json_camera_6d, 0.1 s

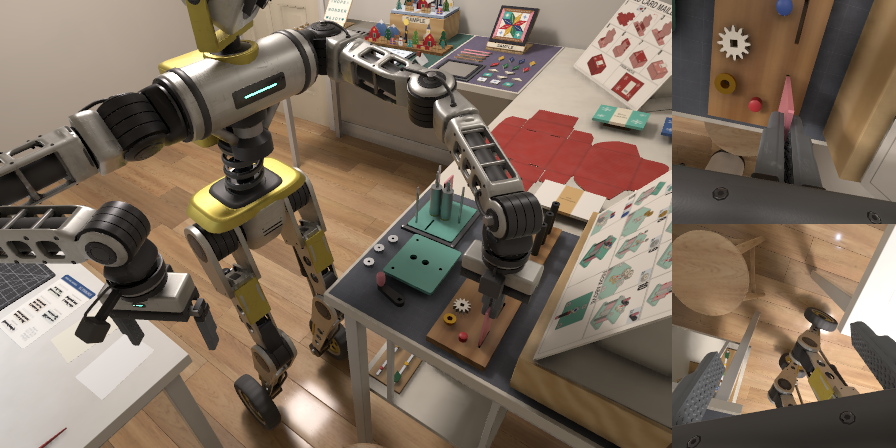R -242 169 633, 8 76 65, -99 -2 14, 110. L 268 147 736, 8 76 65, 79 35 -51, 3. Base. Camera 715, -8 -76 -65
{"right": {"position": [-0.242, 0.169, 0.633], "rotation": [-0.118, 0.653, -0.748, -0.990, -0.017, 0.142], "gripper": 0.110}, "left": {"position": [0.268, 0.147, 0.736], "rotation": [0.610, -0.550, 0.570, 0.788, 0.349, -0.507], "gripper": 0.003}, "base": [0.000, 0.000, 0.000]}

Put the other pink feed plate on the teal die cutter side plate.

{"right": {"position": [-0.242, 0.169, 0.633], "rotation": [-0.118, 0.653, -0.748, -0.990, -0.017, 0.142], "gripper": 0.110}, "left": {"position": [0.263, 0.110, 0.723], "rotation": [0.610, -0.550, 0.570, 0.789, 0.349, -0.506], "gripper": 0.000}, "base": [0.000, 0.000, 0.000]}
